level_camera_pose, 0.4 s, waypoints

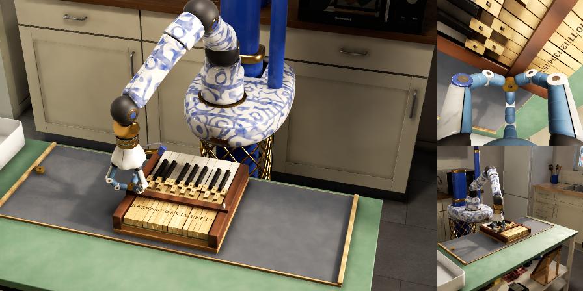R -234 1112 1467, 0 100 1, -29 0 -96, 20, tips 0 -18 131, 16 7 132, -15 9 132. Base. Camera 1197, 0 55 83, 100 -1 0
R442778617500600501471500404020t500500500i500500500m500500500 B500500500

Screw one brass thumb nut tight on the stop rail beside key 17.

R442778617500600501407500464006t500505497i491497495m508494495
